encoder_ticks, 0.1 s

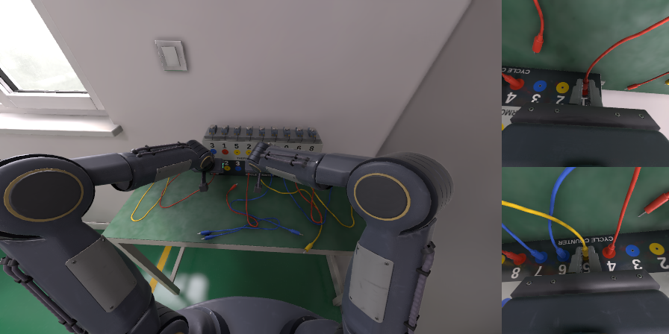R joints -37 36 -7 89 -49 41 60, 575 0 855, 60 0 -80, -1 100 0, 11. L joints -16 19 -6 101 -41 33 34, 563 193 855, 57 1 -82, -1 100 0, 10. Torso joints 313. Base. Camera 56 6 1334, 75 5 -66, 6 -100 0
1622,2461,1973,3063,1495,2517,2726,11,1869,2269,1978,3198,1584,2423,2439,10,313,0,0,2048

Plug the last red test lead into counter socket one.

1622,2462,1971,3061,1493,2517,2727,0,1872,2294,1973,3171,1578,2407,2441,0,313,0,0,2048
